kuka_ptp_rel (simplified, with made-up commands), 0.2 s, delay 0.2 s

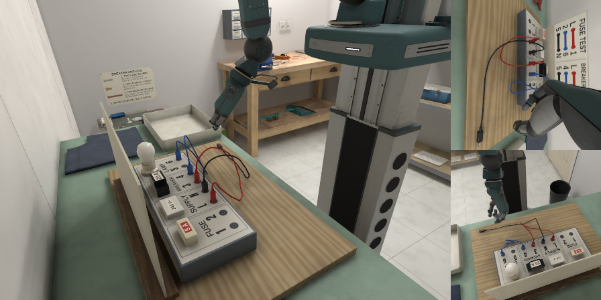R joints 14 46 142 -43 -61, 413 -111 152, 9 -56 -82, 82 51 -27, 14, tips 15 26 124, 15 67 125, 7 44 74. Torso joints 824. Camera 697 591 461, -34 -81 -47, -91 41 -5

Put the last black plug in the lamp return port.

PTP_REL {A1 3.19, A2 8.84, A3 -2.33, A4 -12.95, A5 -0.59}
GRIP(14.4)
